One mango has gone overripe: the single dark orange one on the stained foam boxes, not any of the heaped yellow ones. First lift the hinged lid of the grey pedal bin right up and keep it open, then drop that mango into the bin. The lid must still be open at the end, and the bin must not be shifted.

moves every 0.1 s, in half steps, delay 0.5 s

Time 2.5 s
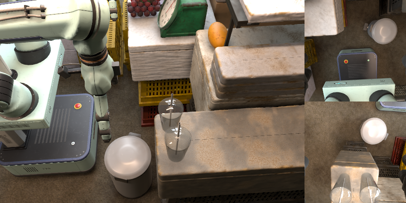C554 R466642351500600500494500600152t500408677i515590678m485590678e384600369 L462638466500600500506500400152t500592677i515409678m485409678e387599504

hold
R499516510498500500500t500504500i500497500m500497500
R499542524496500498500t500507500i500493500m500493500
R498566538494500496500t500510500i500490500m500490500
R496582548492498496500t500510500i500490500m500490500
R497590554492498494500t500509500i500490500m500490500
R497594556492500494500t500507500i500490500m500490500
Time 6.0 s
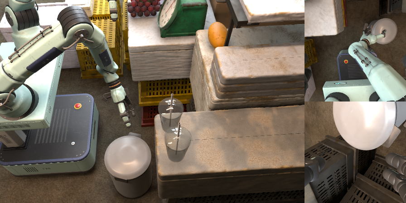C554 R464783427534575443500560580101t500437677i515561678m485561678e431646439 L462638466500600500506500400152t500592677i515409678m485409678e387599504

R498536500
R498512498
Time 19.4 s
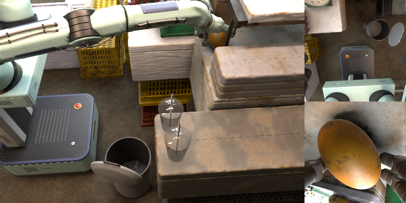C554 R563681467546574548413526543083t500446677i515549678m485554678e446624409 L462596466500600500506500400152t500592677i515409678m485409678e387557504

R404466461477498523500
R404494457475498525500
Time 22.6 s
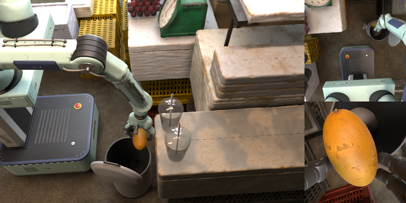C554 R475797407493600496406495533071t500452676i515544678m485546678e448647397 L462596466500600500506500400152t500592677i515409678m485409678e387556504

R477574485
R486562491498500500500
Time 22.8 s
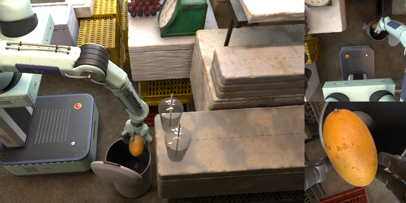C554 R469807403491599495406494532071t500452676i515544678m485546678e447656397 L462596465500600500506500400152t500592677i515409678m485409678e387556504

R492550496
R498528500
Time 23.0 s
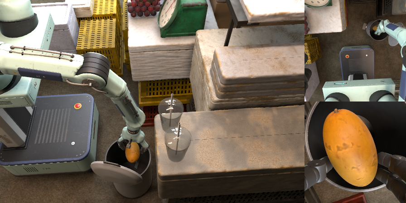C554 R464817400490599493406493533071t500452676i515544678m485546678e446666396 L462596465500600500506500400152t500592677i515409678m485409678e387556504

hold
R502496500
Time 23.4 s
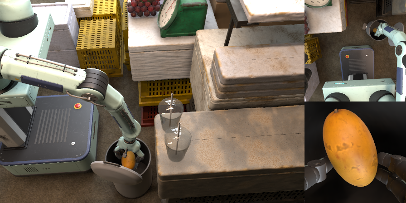C554 R459835397489599492406492533071t500452676i515544678m485546678e441681395 L462596466500600500506500400152t500592677i515409678m485409678e387556504

hold
Rt500509499i500491499m500494500
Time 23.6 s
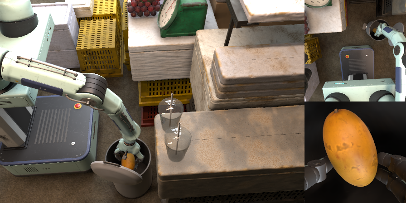C554 R459836397489599492406492533071t500452676i515544678m485546678e440682395 L462596466500600500506500400152t500592677i515409678m485409678e387556504

R500492500t500499500i500499500m500499500
R500488500i500501500m500501500
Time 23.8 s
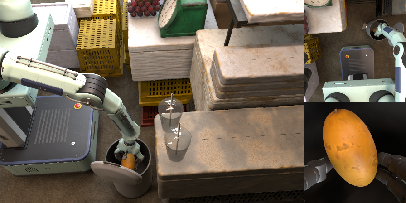C554 R459836397489599492406493533071t500452676i515544678m485546678e440682396 L462596466500600500506500400152t500592677i515409678m485409678e387556504

R502484500
R500480500t500498500i500505500m500503500
R498470500t500494500i500508500m500506500
R500446500t500491500i500511500m500509500
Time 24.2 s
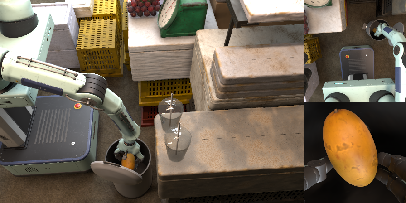C554 R459836397489599492406493533072t500451676i515545678m485546678e441682396 L462596466500600500506500400152t500592677i515409678m485409678e387556504

R500422500t500489500i500511500m500511500
R502404500t500489500i500512500m500512500
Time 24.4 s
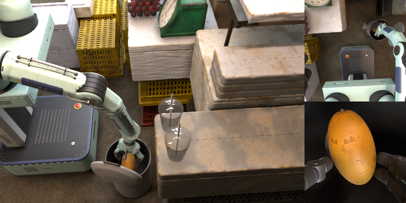C554 R460834397490599492406493533072t500451676i515545678m485546678e441680396 L462596466500600500506500400152t500592677i515409678m485409678e387556504

R500396500t500489500i500512500m500512500
R498392502t500489500i500512500m500512500
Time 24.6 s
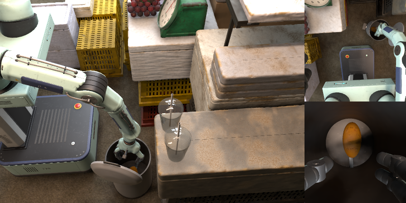C554 R460831397490599492406493533077t500449676i515548678m485548678e443677396 L462596466500600500506500400152t500592677i515409678m485409678e387556504

R496392504t500488500i500511500m500511500e504390508
R494392506t500493500
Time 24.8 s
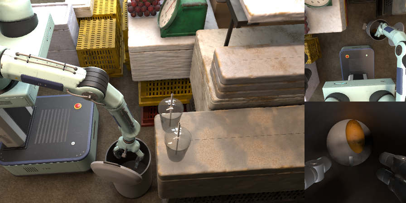C554 R460823397490599492406493533090t500442677i515555678m485555678e445668397 L462596466500600500506500400152t500592677i515409678m485409678e387556504

R492392506
R490392507
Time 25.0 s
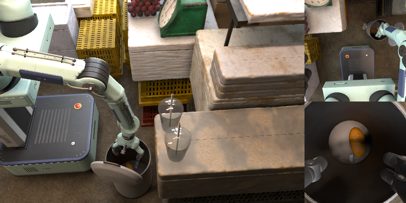C554 R460815397490599492406493533100t500437677i515560678m485560678e447656397 L462596466500600500506500400152t500592677i515409678m485409678e387556504

R488394507
R488396507
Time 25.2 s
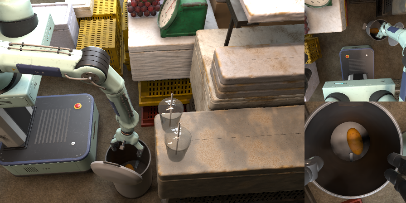C554 R459803397490599492406494533114t500430677i515568678m485567678e448644398 L462596466500600500506500400152t500592677i515409678m485409678e387557504

R487400509
R488418507
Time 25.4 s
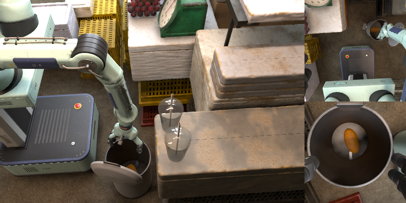C554 R459791397490599492406494533124t500426677i515572678m485572678e447632399 L462596466500600500506500400152t500592677i515409678m485409678e387557503

R492440506
R494468504
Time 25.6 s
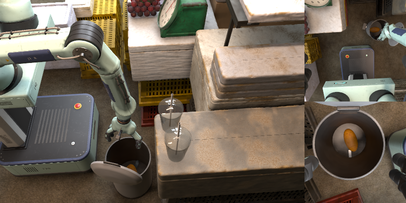C554 R457780398490599492406494533124t500426677i515573678m485573678e445621399 L462596466500600500506500400152t500592677i515409678m485409678e387557503

hold
R500500500
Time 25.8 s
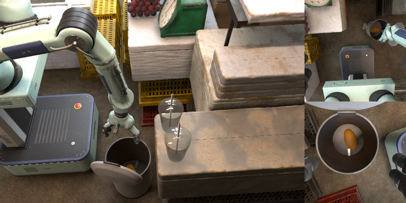C554 R456766399490599492406494533125t500425677i515573678m485573678e442611398 L462596466500600500506500400152t500592677i515409678m485409678e387557503

hold
hold
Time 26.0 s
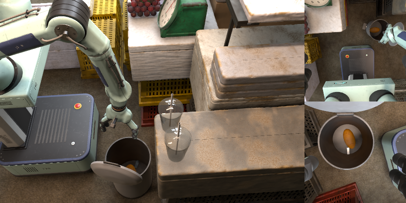C554 R455759400490599492406493533125t500425677i515573678m485573678e439605397 L461596466500600500506500400152t500592677i515409678m485409678e387557503

hold
hold
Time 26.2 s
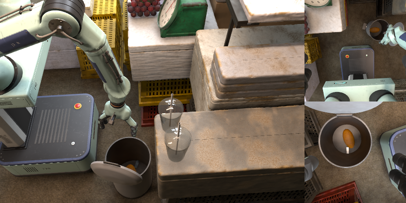C554 R454758400490599492406493533125t500425677i515573678m485573678e438603397 L462596466500600500506500400152t500592677i515409678m485409678e387557503

hold
hold
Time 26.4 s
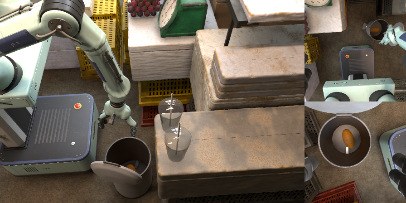C554 R454758400490599492406493533125t500425677i515573678m485573678e439604397 L462596466500600500506500400152t500592677i515409678m485409678e387557503

hold
hold
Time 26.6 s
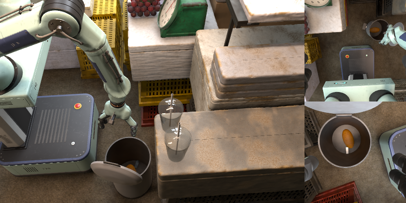C554 R454758400489599492406493533125t500425677i515573678m485573678e439604397 L462596466500600500506500400152t500592677i515409678m485409678e387557503

hold
hold
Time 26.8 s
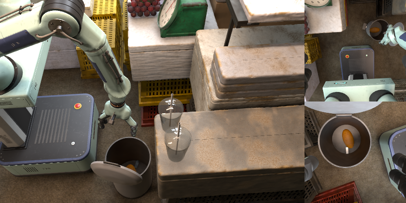C554 R454758400489599492406493533125t500425677i515573678m485573678e439604397 L462596466500600500506500400152t500592677i515409678m485409678e387557503

hold
hold
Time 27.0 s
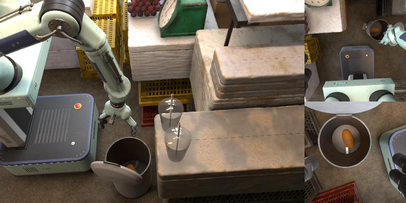C554 R454758400489599492406493533125t500425677i515573678m485573678e439604397 L462596466500600500506500400152t500592677i515409678m485409678e387557503

hold
hold
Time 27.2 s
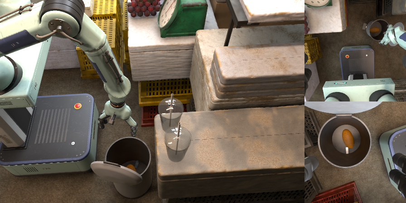C554 R454758400489599492406493533125t500425677i515573678m485573678e439604397 L462596466500600500506500400152t500592677i515409678m485409678e387557503

done
